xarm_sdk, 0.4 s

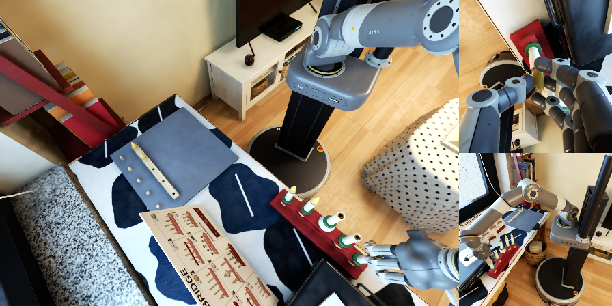R 546 393 186, -4 -21 -98, 76 -64 10, 9, tips 0 -13 174, 30 7 175, 0 20 180, -30 5 174. Base. Camera 792 99 831, -39 -30 -87, -55 83 -4
arm.set_servo_cartesian([546.1, 392.9, 186.2, 173.9, 10.5, 48.6])
arm.set_gripper_position(53)
arm.move_thumb(0.0, -12.7, 174.4)
arm.move_index(30.3, 6.8, 174.8)
arm.move_middle(0.0, 20.0, 179.9)
arm.move_ring(-30.3, 4.6, 174.3)
base.move(0.0, 0.0, 0.0)

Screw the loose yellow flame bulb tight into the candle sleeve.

arm.set_servo_cartesian([548.4, 394.3, 185.3, 173.9, 10.5, 48.6])
arm.set_gripper_position(108)
arm.move_thumb(0.0, -18.3, 174.0)
arm.move_index(30.3, 12.5, 174.8)
arm.move_middle(0.0, 25.4, 179.1)
arm.move_ring(-30.3, 10.3, 174.3)
base.move(0.2, 0.1, 0.0)
